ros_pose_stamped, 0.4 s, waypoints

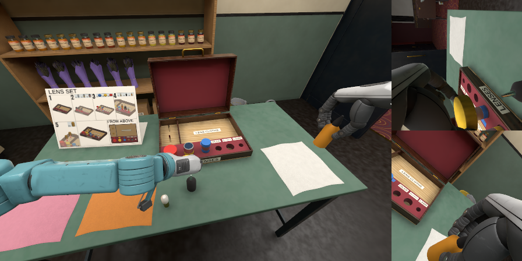R 375 -359 354, 0 0 -100, 100 0 0, 24, tips 15 27 124, 21 65 125, 4 66 125. L 436 -4 180, 71 2 -71, -2 100 1, 29, tips 16 -17 124, 16 -77 125, 6 -45 63. Base. Head -5 42. Camera 130 -7 596, 74 -6 -67, -9 -100 0
right_pose: {position: {x: 0.3752, y: -0.3589, z: 0.3535}, orientation: {x: -0.708, y: -0.706, z: 0.000, w: 0.000}}
right_gripper: {position: 0.0238}
right_thumb: {thumb_x: 0.0152, thumb_y: 0.0266, thumb_z: 0.1241}
right_index: {index_x: 0.0212, index_y: 0.0650, index_z: 0.1248}
right_middle: {middle_x: 0.0042, middle_y: 0.0657, middle_z: 0.1253}
left_pose: {position: {x: 0.4355, y: -0.0043, z: 0.1795}, orientation: {x: -0.009, y: 0.924, z: 0.006, w: 0.382}}
left_gripper: {position: 0.0288}
left_thumb: {thumb_x: 0.0159, thumb_y: -0.0168, thumb_z: 0.1244}
left_index: {index_x: 0.0158, index_y: -0.0765, index_z: 0.1253}
left_middle: {middle_x: 0.0063, middle_y: -0.0448, middle_z: 0.0627}
base: {forward: 0.0000, left: 0.0000, turn_left: 0.000}
head: {pan: -0.086, tilt: 0.734}

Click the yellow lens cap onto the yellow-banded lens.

right_pose: {position: {x: 0.3751, y: -0.3590, z: 0.3534}, orientation: {x: -0.708, y: -0.706, z: 0.000, w: 0.000}}
right_gripper: {position: 0.0088}
right_thumb: {thumb_x: 0.0153, thumb_y: 0.0341, thumb_z: 0.1223}
right_index: {index_x: 0.0207, index_y: 0.0610, index_z: 0.1239}
right_middle: {middle_x: 0.0037, middle_y: 0.0617, middle_z: 0.1238}
left_pose: {position: {x: 0.5631, y: -0.0155, z: 0.1393}, orientation: {x: -0.026, y: 0.923, z: 0.010, w: 0.384}}
left_gripper: {position: 0.0135}
left_thumb: {thumb_x: 0.0177, thumb_y: -0.0379, thumb_z: 0.1203}
left_index: {index_x: 0.0177, index_y: -0.0557, index_z: 0.1211}
left_middle: {middle_x: 0.0063, middle_y: -0.0448, middle_z: 0.0626}
head: {pan: -0.084, tilt: 0.733}
